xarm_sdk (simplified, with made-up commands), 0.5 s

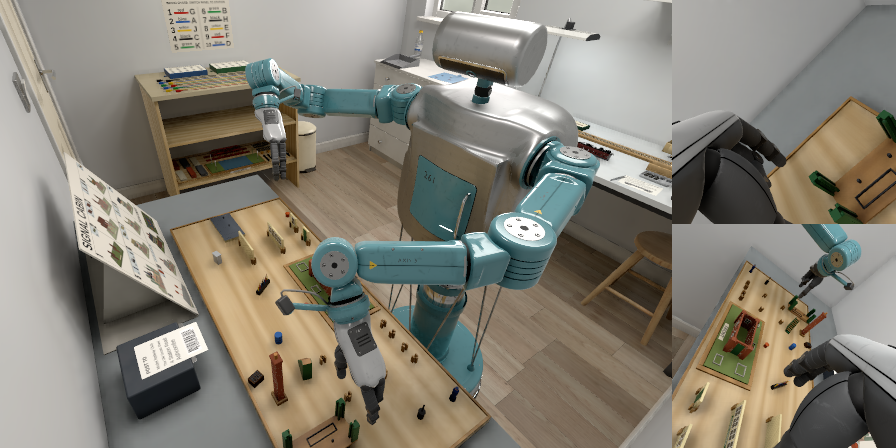R 485 -255 233, 0 0 -100, 34 94 0, 96, tips 15 -12 123, 21 106 124, 4 106 125. L 624 305 114, 0 0 -100, -2 -100 0, 47, tips 15 -4 124, 16 -89 126, 6 -43 75. Base. Camera 844 542 680, -46 -66 -59, -84 54 4
right.set_servo_cartesian([484.6, -255.0, 232.7, 179.8, 0.0, 160.4])
right.set_gripper_position(850)
right.move_thumb(15.0, -12.0, 123.1)
right.move_index(21.2, 105.6, 124.2)
right.move_middle(4.1, 106.3, 125.3)
left.set_servo_cartesian([624.5, 305.3, 113.6, 179.8, 0.1, -1.1])
left.set_gripper_position(420)
left.move_thumb(15.3, -3.9, 124.4)
left.move_index(15.6, -89.4, 125.8)
left.move_middle(6.1, -43.3, 74.7)
base.move(0.0, 0.0, 0.0)

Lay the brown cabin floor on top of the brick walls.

right.set_servo_cartesian([484.1, -255.1, 232.9, 179.8, 0.0, 160.4])
left.set_servo_cartesian([630.4, 305.7, 104.5, 179.9, 0.0, -1.0])
left.set_gripper_position(422)
left.move_thumb(15.3, -3.4, 124.5)
left.move_index(15.6, -89.3, 125.8)
left.move_middle(6.2, -43.2, 74.8)
